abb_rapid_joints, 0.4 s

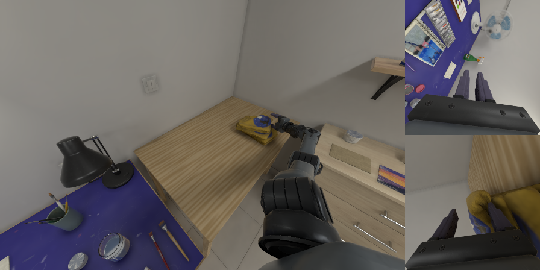R joints -37 48 120 29 -57 -2 -86, -45 -998 114, 56 -79 -26, -14 21 -97, 70. L joints 19 27 -10 136 25 -90 -84, 543 321 306, 89 20 -41, 40 9 91, 18. Torso joints 329. Base. Head -72 42. Camera 186 -79 689, 23 -71 -67, -95 -31 0
T_ROB_R: MoveAbsJ [-37.2,47.6,120.4,29.4,-57.2,-1.8,-85.9], vmax, fine, tool0;
T_ROB_R: g_MoveTo 70.0;
T_ROB_L: MoveAbsJ [18.9,26.6,-9.6,136.0,25.4,-89.8,-84.3], vmax, fine, tool0;
T_ROB_L: g_MoveTo 17.7;
Set_torso [328.7];
Set_base [0.0,0.0,0.0];
Set_head [-71.9,42.1];

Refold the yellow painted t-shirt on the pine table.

T_ROB_R: MoveAbsJ [-33.0,45.8,119.0,35.7,-56.2,-5.2,-84.4], vmax, fine, tool0;
T_ROB_L: MoveAbsJ [18.8,26.5,-9.6,136.0,25.4,-89.8,-84.4], vmax, fine, tool0;
Set_head [-71.8,42.0];
